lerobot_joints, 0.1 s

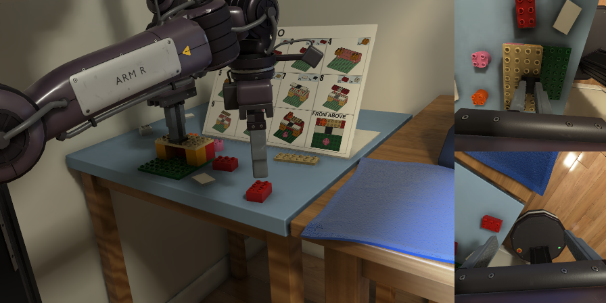R joints 4 -4 -42 99 1 -104 41, 373 45 885, 0 0 -100, 0 -100 0, 110. L joints 21 93 -78 127 -38 -28 -105, 197 351 835, 0 0 -100, -58 -82 0, 14. Torso joints 820. Base. Camera 365 -581 1129, -6 93 -35, 100 3 -9
{"right_j1.pos": 4.5, "right_j2.pos": -3.6, "right_j3.pos": -42.0, "right_j4.pos": 98.8, "right_j5.pos": 1.4, "right_j6.pos": -104.5, "right_j7.pos": 40.8, "right_grip.pos": 100, "left_j1.pos": 21.3, "left_j2.pos": 93.2, "left_j3.pos": -78.3, "left_j4.pos": 127.3, "left_j5.pos": -38.0, "left_j6.pos": -27.8, "left_j7.pos": -104.5, "left_grip.pos": 12, "t1.pos": 820.3, "forward.pos": 0.0, "left.pos": 0.0, "turn_left.pos": 0.0}

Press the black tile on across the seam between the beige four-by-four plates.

{"right_j1.pos": 4.5, "right_j2.pos": -3.6, "right_j3.pos": -42.0, "right_j4.pos": 98.8, "right_j5.pos": 1.4, "right_j6.pos": -104.5, "right_j7.pos": 40.8, "right_grip.pos": 100, "left_j1.pos": 20.8, "left_j2.pos": 92.4, "left_j3.pos": -78.6, "left_j4.pos": 126.3, "left_j5.pos": -37.3, "left_j6.pos": -27.9, "left_j7.pos": -105.1, "left_grip.pos": 12, "t1.pos": 820.3, "forward.pos": 0.0, "left.pos": -0.1, "turn_left.pos": 0.0}
